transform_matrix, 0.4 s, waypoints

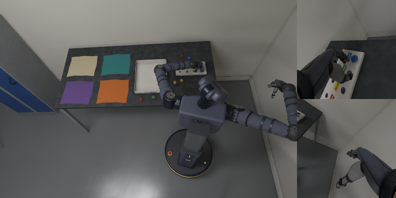R 373 -483 336, 0 0 -100, 100 0 0, 96, tips 15 -12 123, 21 106 124, 4 106 125, -13 107 122, -28 104 102. L 624 82 85, 4 1 -100, -90 44 -3, 40, tips 15 -19 124, 23 -74 125, 6 -74 125, -10 -41 66, -22 -39 60. Base. Camera -574 76 1734, 42 21 -88, 27 -96 -9
right matrix: -0.001 1.000 -0.001 0.373 1.000 0.001 0.002 -0.483 0.002 -0.001 -1.000 0.336; gripper: 0.096; thumb: 0.015 -0.012 0.123; index: 0.021 0.106 0.124; middle: 0.004 0.106 0.125; ring: -0.013 0.107 0.122; little: -0.028 0.104 0.102
left matrix: -0.442 -0.896 0.037 0.624 -0.897 0.442 0.012 0.082 -0.027 -0.028 -0.999 0.085; gripper: 0.040; thumb: 0.015 -0.019 0.124; index: 0.023 -0.074 0.125; middle: 0.006 -0.074 0.125; ring: -0.010 -0.041 0.066; little: -0.022 -0.039 0.060
base: 0.000 0.000 0.000

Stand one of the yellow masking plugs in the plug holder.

right matrix: -0.001 1.000 0.000 0.374 1.000 0.001 0.001 -0.483 0.001 0.000 -1.000 0.336
left matrix: -0.397 -0.918 0.005 0.519 -0.918 0.397 0.002 0.202 -0.004 -0.003 -1.000 0.078; middle: 0.006 -0.075 0.125; little: -0.022 -0.039 0.059
